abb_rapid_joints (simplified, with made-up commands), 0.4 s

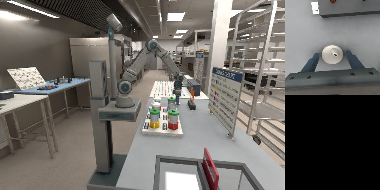R joints -20 31 -1 112 1 38 19, 502 157 21, -1 0 -100, -1 -100 0, 77. Torso joints 500. Base. Camera 340 -1120 422, -11 96 -26, 99 12 0
MoveAbsJ [-20.2,30.6,-1.0,111.7,1.2,38.2,18.9], v10, fine, tool0;
g_MoveTo 76.7;
Set_torso [499.9];
Set_base [0.0,0.0,0.0];

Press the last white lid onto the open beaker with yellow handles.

MoveAbsJ [-20.2,31.3,-1.0,112.0,1.2,37.0,18.9], v20, fine, tool0;
